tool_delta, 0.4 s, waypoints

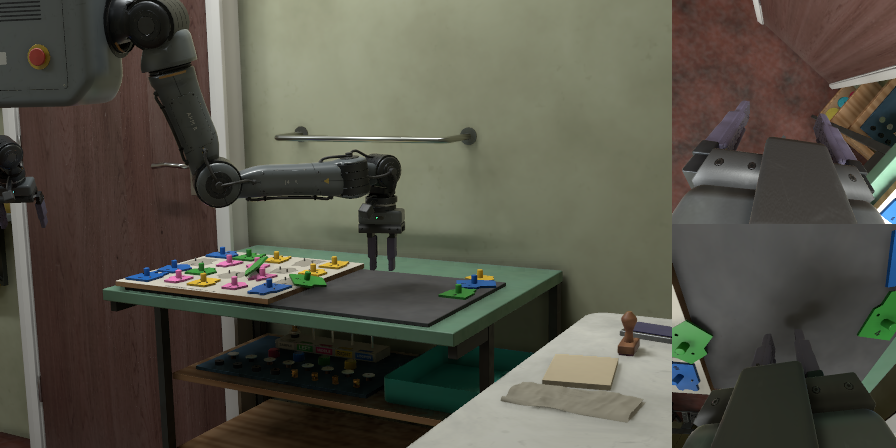R 89 434 2124, -1 100 0, 97 1 -24, 30. L -818 372 2509, 2 91 42, 100 0 -3, 94. Base. Camera 503, 0 16 99, 100 3 0

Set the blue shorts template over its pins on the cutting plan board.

R459562499499500525500 L500500500 B501498500
